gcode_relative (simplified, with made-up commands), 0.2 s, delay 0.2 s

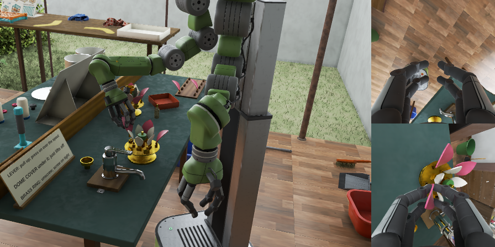R 383 -40 134, -35 39 -85, -56 64 53, 0, tips 18 -7 146, 18 6 147, -18 7 146, -18 -6 146. L 321 615 208, 0 0 -100, 100 -3 0, 17, tips 18 16 146, 18 -16 146, -18 -16 147, -18 16 146. Base. Camera 620 1291 796, -31 -85 -43, -95 32 6

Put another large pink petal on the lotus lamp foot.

T1 G91 G1 X-0.5 Y0.7 Z-0.5
T2 G91 G1 X0.0 Y0.0 Z0.0 A0.0 B0.0 C0.0 S16.3
